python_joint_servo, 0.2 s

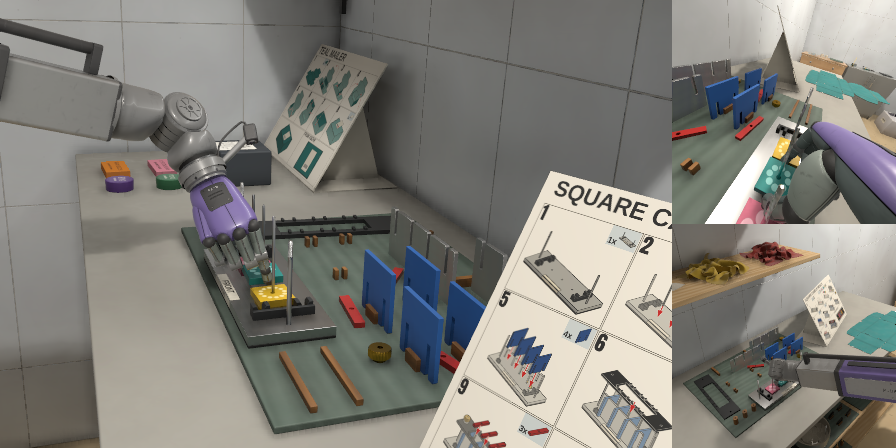R joints -10 74 118 -44 -70 128, 699 -21 849, 40 -3 -92, -12 -99 -2, 23, tips 16 14 122, 15 72 123, 7 33 76, -8 30 68, -17 31 61. Torso joints 690. Base. Camera 359 -900 1229, 43 84 -32, 90 -44 4
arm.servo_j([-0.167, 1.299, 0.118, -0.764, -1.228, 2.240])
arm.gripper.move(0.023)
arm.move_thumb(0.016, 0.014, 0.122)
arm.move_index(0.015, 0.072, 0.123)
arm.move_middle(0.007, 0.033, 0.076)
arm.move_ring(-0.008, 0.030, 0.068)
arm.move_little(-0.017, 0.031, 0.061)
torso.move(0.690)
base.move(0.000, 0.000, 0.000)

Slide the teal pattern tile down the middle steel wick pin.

arm.servo_j([-0.167, 1.298, 0.118, -0.766, -1.228, 2.240])
arm.gripper.move(0.024)
arm.move_thumb(0.016, 0.013, 0.122)
arm.move_index(0.015, 0.073, 0.123)
arm.move_middle(0.007, 0.033, 0.075)
arm.move_little(-0.018, 0.031, 0.062)
